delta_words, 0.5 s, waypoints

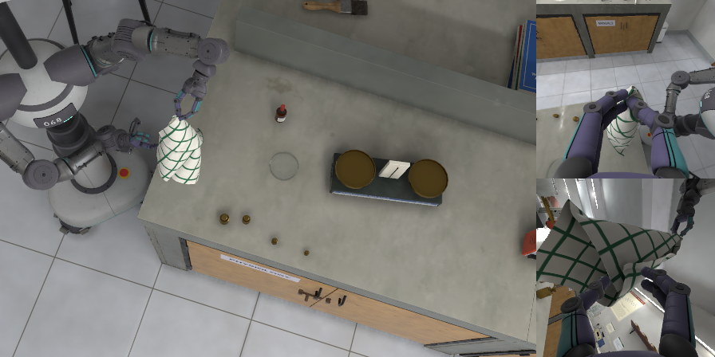R -184 1617 606, 80 -55 -25, -52 -84 16, 31, tips 0 -22 96, 8 21 96, -8 21 96. L -89 1347 575, -42 59 -69, -85 0 52, 0, tips 0 6 96, 8 -3 97, -8 -2 97. Camera 2622, 8 95 30, 100 -9 0

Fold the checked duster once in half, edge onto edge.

R right 4 up 14 near 13 ccw 2t500500500i500500500m500500500 L right 0t500492497i500506497m500506497
